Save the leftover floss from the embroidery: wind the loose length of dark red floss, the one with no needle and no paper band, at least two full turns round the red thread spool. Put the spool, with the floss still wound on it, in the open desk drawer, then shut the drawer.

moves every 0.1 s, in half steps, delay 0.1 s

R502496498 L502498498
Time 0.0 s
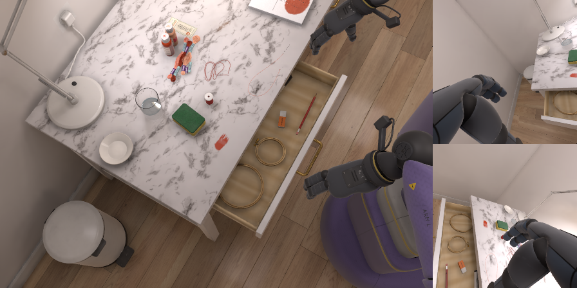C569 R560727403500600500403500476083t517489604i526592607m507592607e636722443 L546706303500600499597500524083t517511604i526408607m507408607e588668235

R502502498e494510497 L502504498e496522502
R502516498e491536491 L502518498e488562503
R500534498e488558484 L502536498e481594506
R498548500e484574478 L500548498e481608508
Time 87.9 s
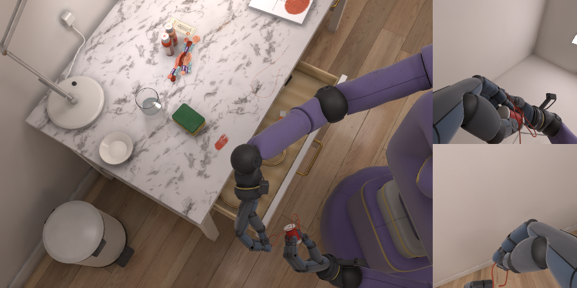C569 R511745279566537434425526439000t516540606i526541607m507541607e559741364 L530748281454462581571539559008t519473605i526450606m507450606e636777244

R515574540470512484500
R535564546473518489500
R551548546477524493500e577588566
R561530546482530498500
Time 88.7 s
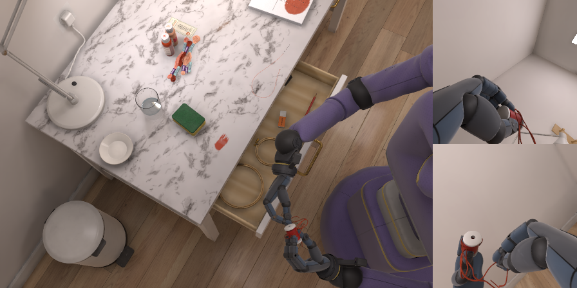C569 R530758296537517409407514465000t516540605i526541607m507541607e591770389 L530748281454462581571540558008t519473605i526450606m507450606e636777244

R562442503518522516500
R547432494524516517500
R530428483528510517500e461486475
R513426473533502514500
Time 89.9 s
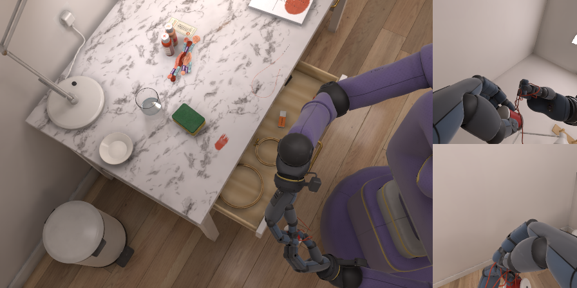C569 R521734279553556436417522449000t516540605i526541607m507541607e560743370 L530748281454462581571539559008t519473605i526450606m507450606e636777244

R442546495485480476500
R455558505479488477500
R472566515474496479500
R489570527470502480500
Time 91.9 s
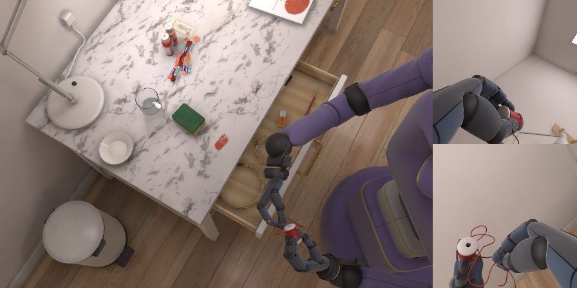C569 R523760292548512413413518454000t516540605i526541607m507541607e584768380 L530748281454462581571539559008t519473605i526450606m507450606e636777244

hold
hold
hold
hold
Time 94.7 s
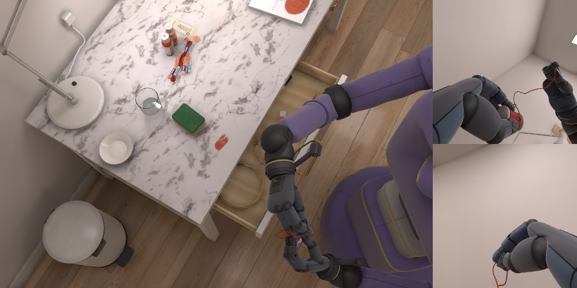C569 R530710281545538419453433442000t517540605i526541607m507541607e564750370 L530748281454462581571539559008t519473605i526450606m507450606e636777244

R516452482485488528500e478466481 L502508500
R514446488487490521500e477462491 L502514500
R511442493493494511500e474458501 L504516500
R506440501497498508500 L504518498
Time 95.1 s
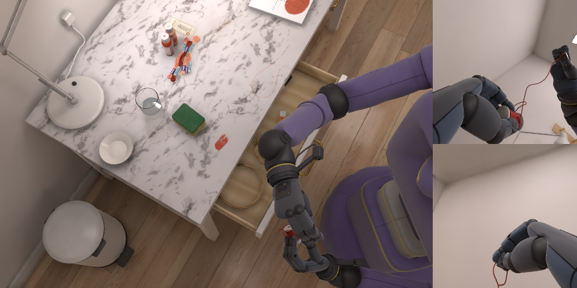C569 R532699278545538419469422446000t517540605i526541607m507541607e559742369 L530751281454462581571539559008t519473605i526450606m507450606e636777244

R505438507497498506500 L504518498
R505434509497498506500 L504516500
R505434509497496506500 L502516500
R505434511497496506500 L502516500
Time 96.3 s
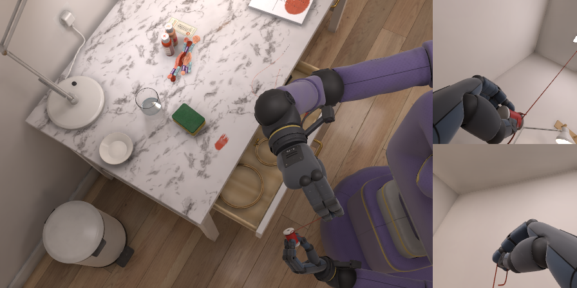C569 R533658283545538419482415450000t516540605i526541607m507541607e550715364 L531764280454462581571539559008t519473605i526450607m507450607e636777245

R503432510497498506500 L502518500
R505432511497498506500 L502516500
R505434509497498506500 L504518498
R505432509495498505500 L504516498
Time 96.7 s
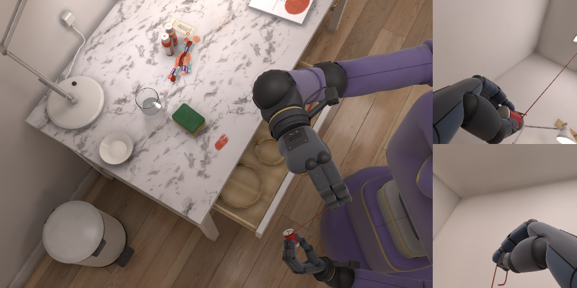C569 R533644285545538419487413452000t517540605i526541607m507541607e549704362 L531768280454462581571539559008t519473605i526450607m507450607e635777246

R505432509495498505500 L502516500
R505434511497498506500 L502516500
R505434511497498508500 L504516500
R503438510497498506500 L504516498
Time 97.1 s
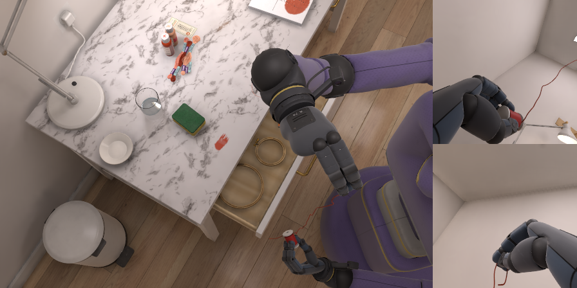C569 R533628288545538419492412454000t517540605i526541607m507541607e550691359 L531773280454462581571539559008t519473605i526450607m507450607e634776247

R505444509497498506500 L504518500
R505454507498498504500 L502516500
R503464506498498504500 L502516500
R503480504 L502516500
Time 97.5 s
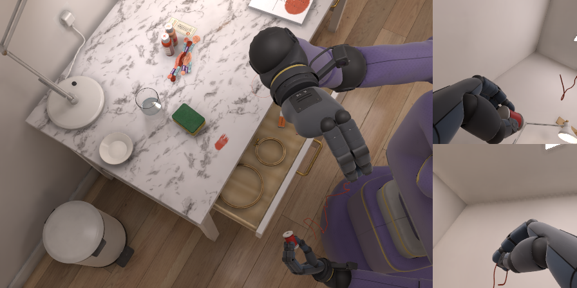C569 R534620289545538419495411455000t517540605i526541607m507541607e553680357 L531777280454462581571539559008t519473605i526450607m507450607e632776247

R504492500 L504516500
L504514500
L502510498
L502504498
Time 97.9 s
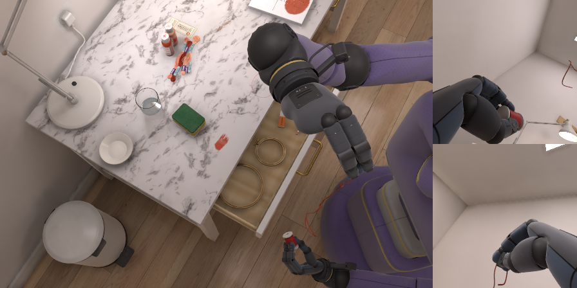C569 R534619289545538419496411455000t517541605i526541607m507541607e553679357 L532780280454462581571539559008t519473605i526450607m507450607e630775248

hold
hold
hold
hold
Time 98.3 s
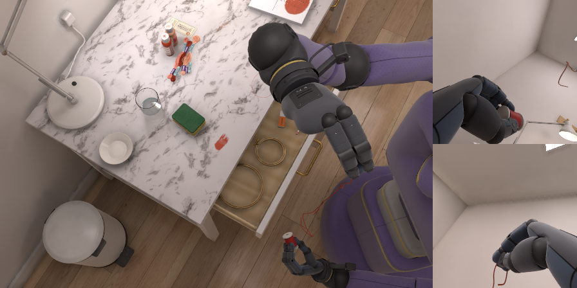C569 R534619289545538419495411455000t517541605i526541607m507541607e553679357 L532781280454462581571539559008t519473605i526450607m507450607e630775248

hold
hold
R506498503
hold
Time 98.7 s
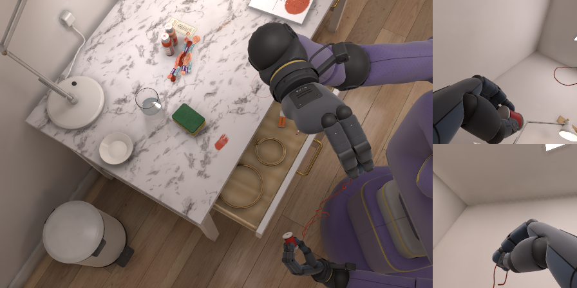C569 R534619289545538419495411455000t517541605i526541607m507541607e553680357 L532781280454462581571539559008t519473605i526450607m507450607e630775248

R504498500
hold
hold
hold
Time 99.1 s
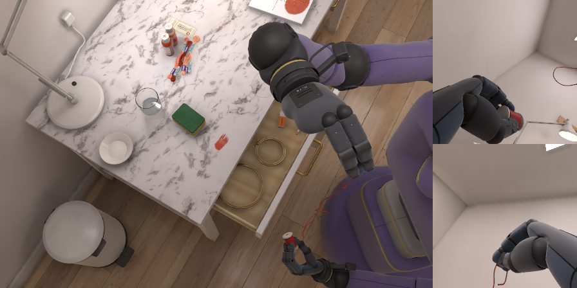C569 R534619289545538419495411455000t517541605i526541607m507541607e553680357 L532781280454462581571539559008t519473605i526450607m507450607e630775248

hold
hold
hold
hold
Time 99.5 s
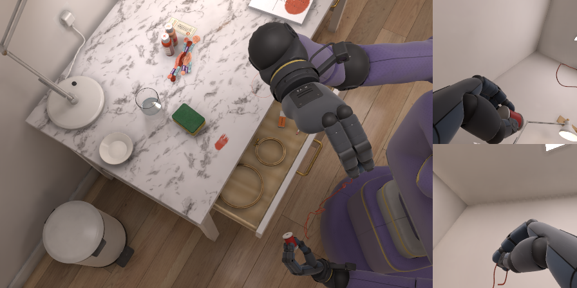C569 R534619289545538419495411455000t517541605i526541607m507541607e553680357 L532781280454462581571539559008t519473605i526450607m507450607e630775248

hold
hold
hold
hold
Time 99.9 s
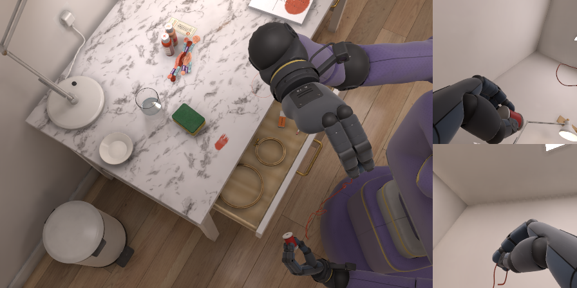C569 R534619289545538419495411455000t517541605i526541607m507541607e553680357 L532781280454462581571539559008t519473605i526450607m507450607e630775248

hold
hold
hold
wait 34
R507506509502502498500
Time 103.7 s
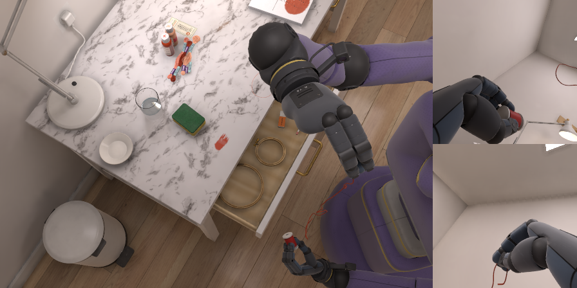C569 R534619289545538419495411455000t517541605i526540607m507540607e553680357 L532781280454462581571539559008t519473605i526450607m507450607e630775248

R512516518503504494500
R517530528505508491500e479554542
R522540537508510487500e479562558
R523554541510512483500e484572571
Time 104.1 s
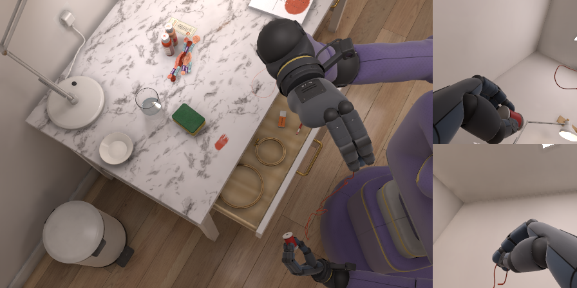C569 R536625295543538418487413452000t517541605i526540607m507540607e549690366 L532781280454462581571539559008t519473605i526450607m507450607e630775248

R524564539510514481500
R517574528513516477500 L502498500
R512578516515518476500
R507582505515518474500
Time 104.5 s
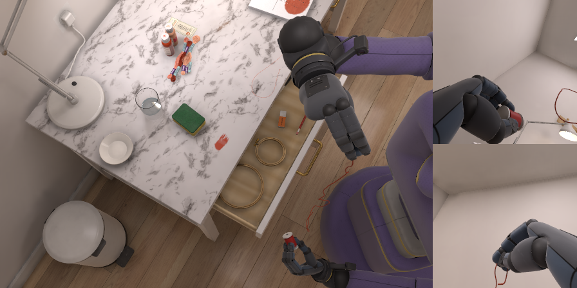C569 R539643301539539417465423447000t517541605i526540607m507540607e549705381 L532781280454462581571539559008t519473605i526450607m507450607e630776248

R506582501515520474500
R504582500515520474500
R504582500517520474500e519526559
R502582500517520474500e520520555
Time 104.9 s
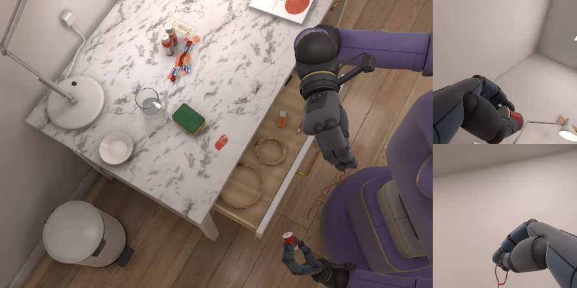C569 R540659301535542416445436446000t517541605i526540607m507540607e552713395 L532781280454462581571539559008t519473605i526450607m507450607e630775248

R502580500515520474500e520520549 L502494500
R502582500515520474500e519520543 L502488500
R504582500515520474500 L500474500
R504582500517520474500 L500458500
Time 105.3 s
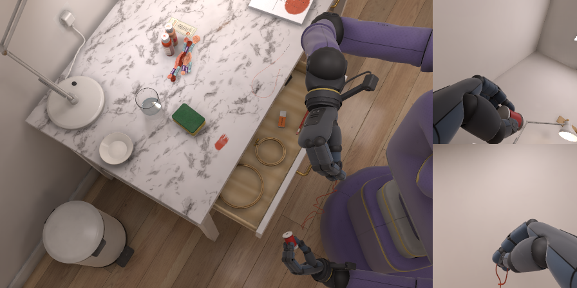C569 R540677301531545416427455449000t517541605i526540607m507540607e556718405 L531778280454462581571539559008t519473605i526450607m507450607e631776248

R504580500517520474500 L500444500
R502580498515520474500 L500438500
R502580498515520474500 L500436500
R502580500517520474500 L500438500
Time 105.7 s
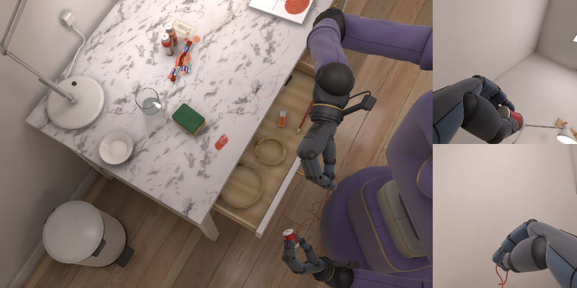C569 R540698301528549418411480458000t517541605i526540607m507540607e560722409 L531764280454463581571539559008t519473605i526450607m507450607e635777245

R504580500517520474500 L500440500
R504580498515520474500 L500442500
R503580494515520476500 L500446500
R500576482512516481500 L500456500
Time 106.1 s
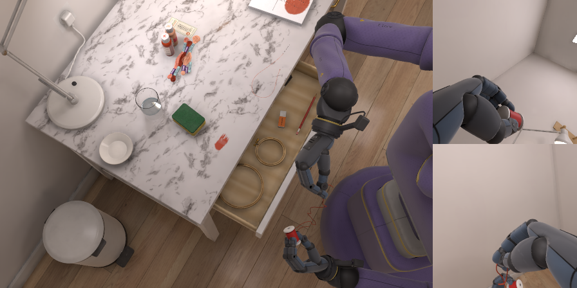C569 R540713301526553419405499469000t517541605i526540607m507540607e561727409 L531754281454463581571539558008t519473605i526450607m507450607e636777244

R499572472510510487500e499526476 L500464498
R498562464505504493500 L500472498
R499550462502502498500 L502478500
R500540464
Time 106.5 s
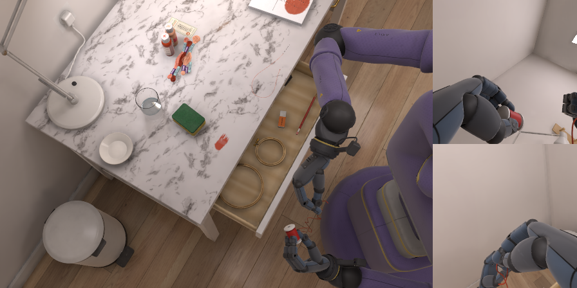C569 R539728294526555420404507474000t517541605i526540607m507540607e561733403 L530748281454462581571539558008t519473605i526450607m507450607e636777243

R499528472
R501520478
R500514484
R501506490
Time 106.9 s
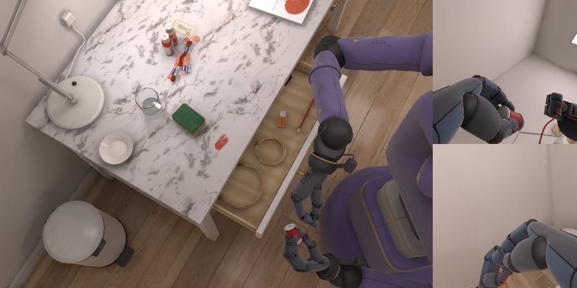C569 R538733289525555420404507474000t517541605i526540607m507540607e561737399 L530748281454462581571539559008t519473605i526450607m507450607e636777243

hold
hold
R502498500
hold
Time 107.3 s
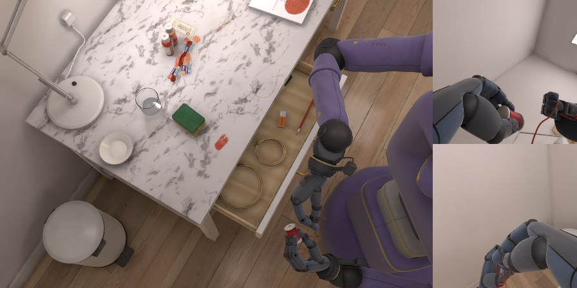C569 R538733288525555420404507474000t517541605i526540607m507540607e561737398 L530748281454462581571539559008t519473605i526450607m507450607e636777243

hold
hold
hold
L502496498
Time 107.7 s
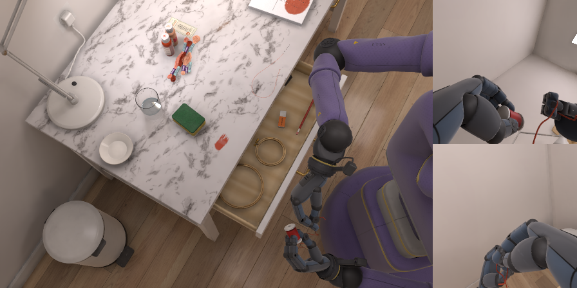C569 R538733288525555420404507474000t517541605i526540607m507540607e561737398 L530748281454462581571539559008t519473605i526450607m507450607e636777243

hold
hold
hold
hold
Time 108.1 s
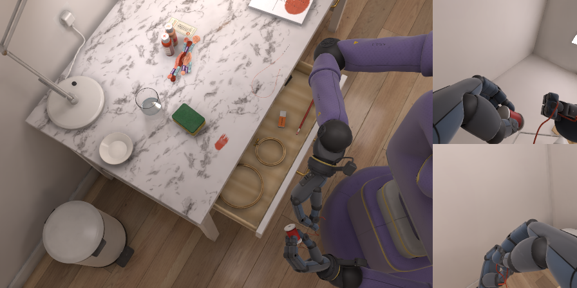C569 R538733288525555420404507474000t517541605i526540607m507540607e561737398 L530748281454462581571539559008t519473605i526450607m507450607e636777243

hold
hold
hold
hold
R492490499502498500500
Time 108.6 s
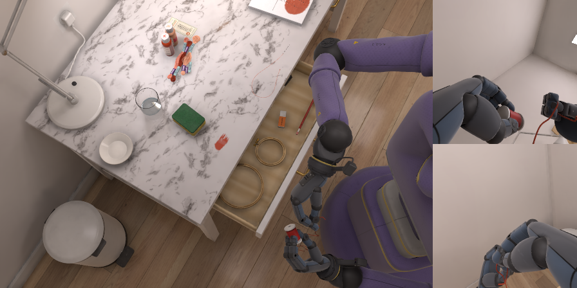C569 R538733288526555421404507474000t517541605i526540607m507540607e561737398 L530748281454462581571539559008t519473605i526450607m507450607e636777243

R484484500506494499500
R474476501508492499500
R468474500510488497500
R461476493511486495500
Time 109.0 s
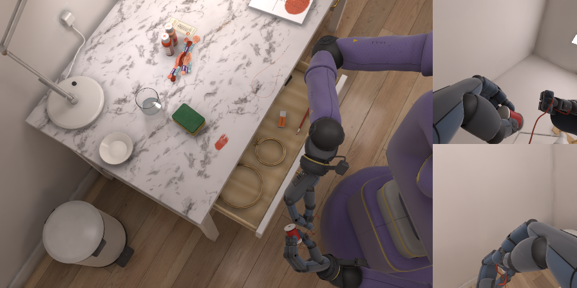C569 R532729288532559426406510467000t517541605i526540607m507540607e558731397 L530748281454462581571539559008t519473605i526450607m507450607e636777243

R455484487509482493500
R450494478505480491500
R445504473503478488500
R443520473498476484500
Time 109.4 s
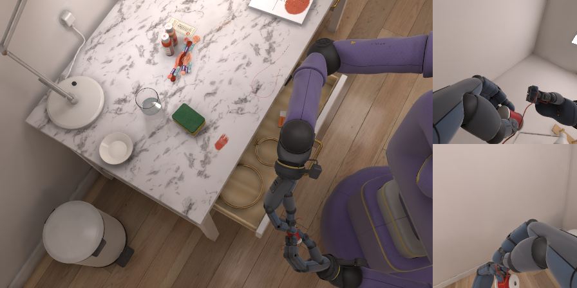C569 R522729285546559434412518456000t517541605i526540607m507540607e553726388 L530748281454462581571539559008t519473605i526450607m507450607e636777243

R445538475492476481500
R452556484484480478500
R461566493479486477500
R477576507472496479500
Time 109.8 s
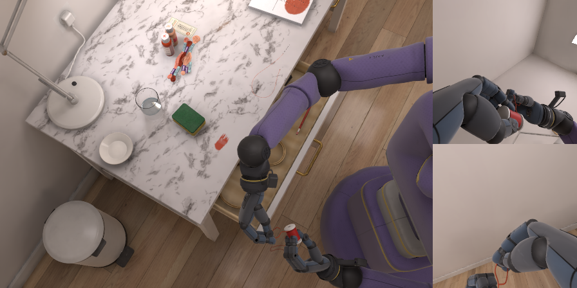C569 R512740281564543436424526441000t517541605i526540607m507540607e554731375 L530748281454462581571539559008t519473605i526450607m507450607e636777243

R496580520470504480500
R517576530470512484500
R534566536471520489500e554582553
R554552541477526493500
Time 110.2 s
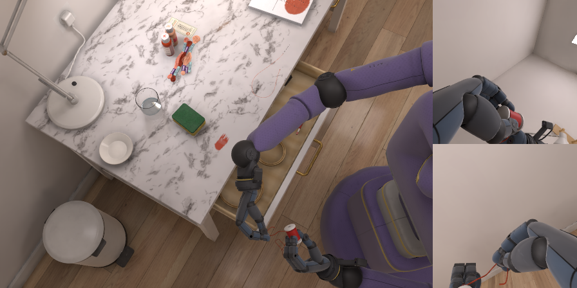C569 R514756286562520424422522441000t517541605i526540607m507540607e563748380 L530748280454462581571539559008t519473605i526450607m507450607e636777243

R565536542482532498500
R574514541489534505500
R574494537497534508500
R566478524503526510500
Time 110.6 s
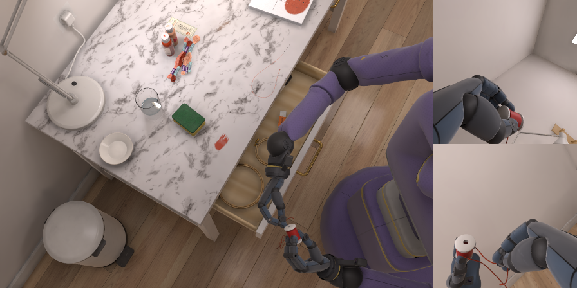C569 R529760296539516409408515464000t517541605i526540607m507540607e578757401 L530748281454462581571540558008t519473605i526450607m507450607e636777243

R553470510505518511500
R546466503507514509500e526514515
R542460501511514509500e533530494
R541442495520514515500e519528476
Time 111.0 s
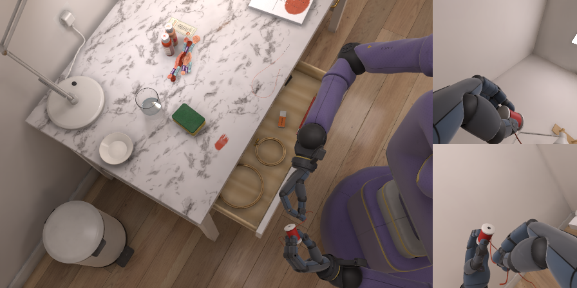C569 R537754297529523407404511473000t517541605i526540607m507540607e584759406 L530748281454462581571539558008t519473605i526450607m507450607e636777243

R532426486528512517500
R515420474532504516500
R496422465535496512500
R479432457535486508500
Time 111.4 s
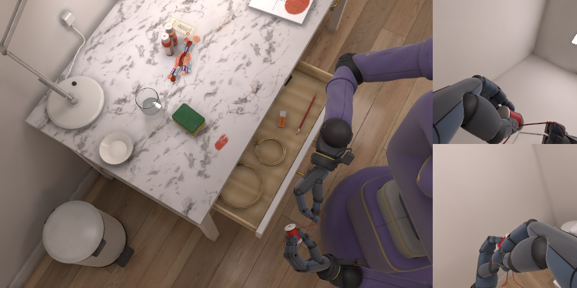C569 R540739292522546414403506478000t517541605i526540607m507540607e574756396 L530748281454462581571539559008t519473605i526450607m507450607e636777243

R463444453532478502500
R445460451525472495500
R446474459517474492500
R472486479
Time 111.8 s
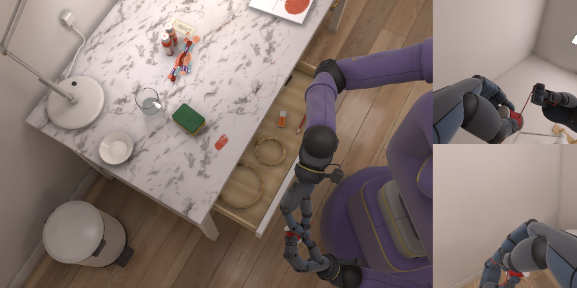C569 R530730282538560429408513462000t517541605i526540607m507540607e559740383 L530748281454462581571539559008t519473605i526450607m507450607e636777243

R495492495
hold
hold
R502498500500500500500
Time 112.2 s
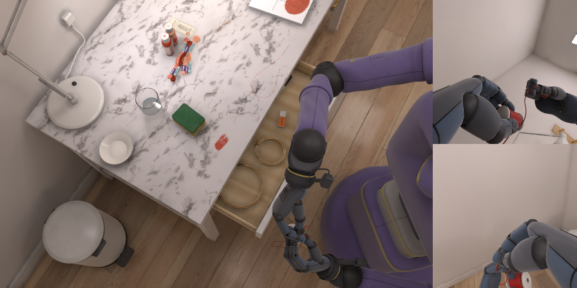C569 R529730282539560430409514461000t517541605i526540607m507540607e558739382 L530748281454462581571539559008t519473605i526450607m507450607e636777243

hold
R502498500
hold
hold
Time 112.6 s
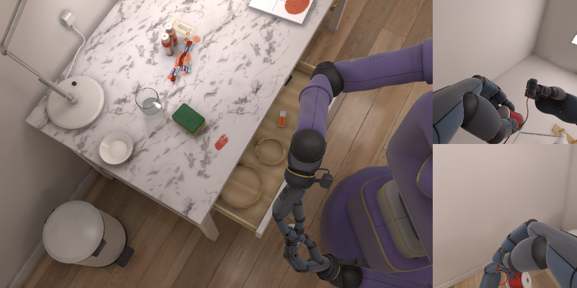C569 R529730282539560430409514461000t517541605i526540607m507540607e558739382 L530748281454462581571539559008t519473605i526450607m507450607e636777243

hold
hold
hold
hold
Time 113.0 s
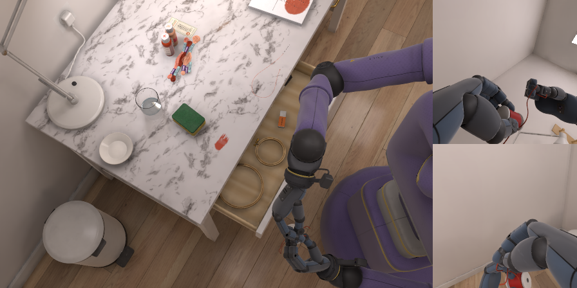C569 R529730282539560430409514461000t517541605i526540607m507540607e558739382 L530748281454462581571539559008t519473605i526450607m507450607e636777243

hold
hold
hold
hold
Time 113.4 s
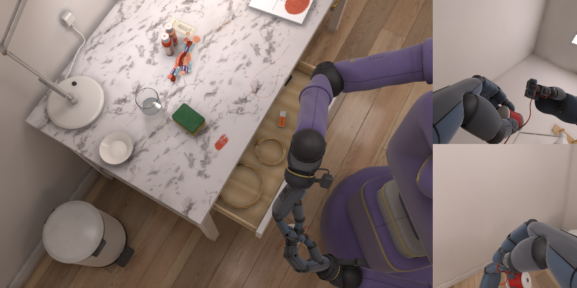C569 R529730282539560430409514461000t517541605i526540607m507540607e558739382 L530748281454462581571539559008t519473605i526450607m507450607e636777243

hold
hold
R497500492500496498500
R488502482502492496500
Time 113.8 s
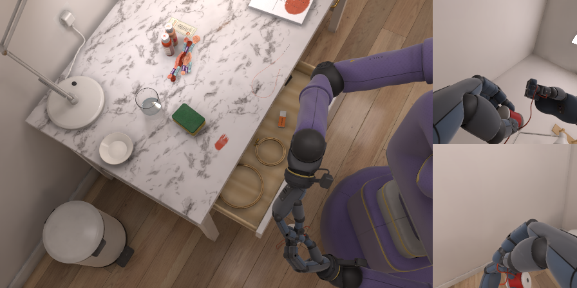C569 R529730281541560431410515460000t517541605i526540607m507540607e558739381 L530748281454462581571539559008t519473605i526450607m507450607e636777243

R477506477501488494500
R467512476499484490500
R456524481496482485500
R447536486492480481500
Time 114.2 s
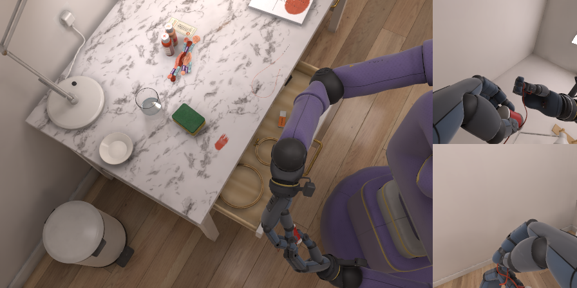C569 R522734277552556436416521450000t517541605i526540607m507540607e556737374 L530748281454462581571539559008t519473605i526450607m507450607e636777243

R448552496484482478500
R457564505477488477500
R475574521472496479500
R492574533470504480500
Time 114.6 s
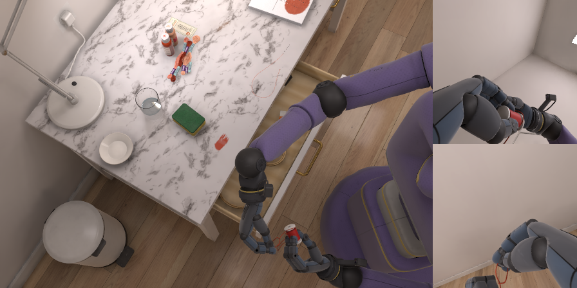C569 R513747278566536434425525439000t517541605i526540607m507540607e559741367 L530748280454462581571539559008t519473605i526450607m507450607e636777243

R513570544470514484500
R533562548471522489500
R545544546478524495500
R550526540484524498500
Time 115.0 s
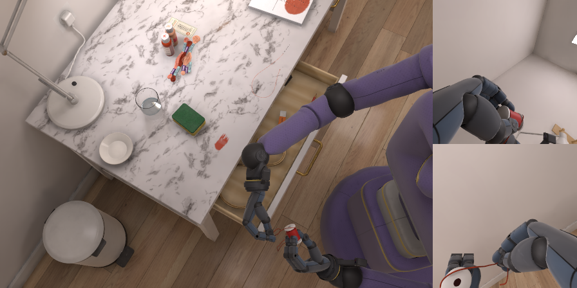C569 R518760287558516420419520445000t517541605i526540607m507540607e572758377 L530748281454462581571539559008t519473605i526450607m507450607e636777243

R543510529490520501500e554540551
R530504518494514501500
R517498508
R508498503500502500500
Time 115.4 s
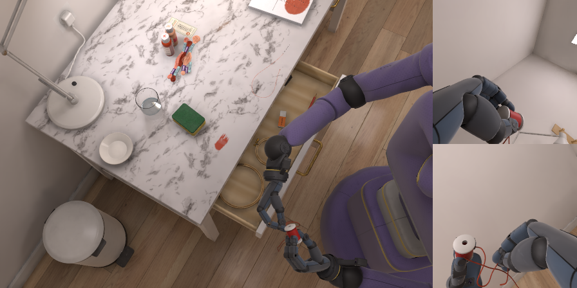C569 R524762292549512413413517454000t517541605i526540607m507540607e581765386 L530748281454462581571539559008t519473605i526450607m507450607e636777243

hold
hold
hold
R500498500
R492512503
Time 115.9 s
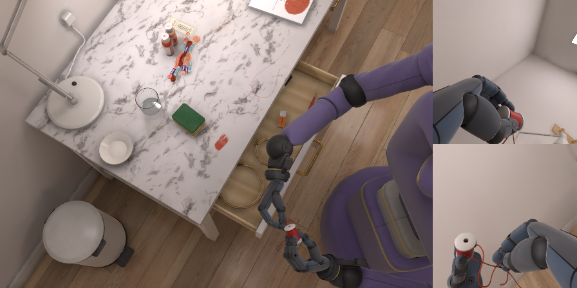C569 R524762292548513413413517454000t517541605i526540607m507540607e581765386 L530748281454462581571539559008t519473605i526450607m507450607e636777243

R481528506500498500500 L502498500
R482540512
R488544519
R499546526500504500500
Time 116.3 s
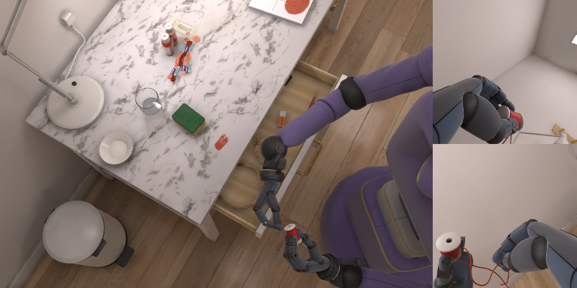C569 R521769294549512414413518453000t517541605i526540607m507540607e581765383 L530748281454462581571539559008t519473605i526450607m507450607e636777243

R514538532500506502500
R540522537500512504500
R564502540501516506500
R583478534503518508500
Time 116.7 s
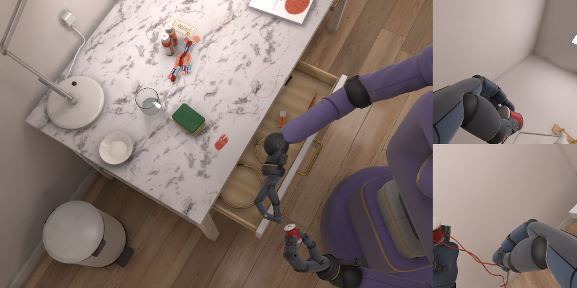C569 R525776301543513411410516459000t517541605i526540607m507540607e592770392 L530748281454462581571539559008t519473605i526450607m507450607e636777243

R587456527505520509500
R585438516509518509500
R578426505511514511500
R565414494515512512500
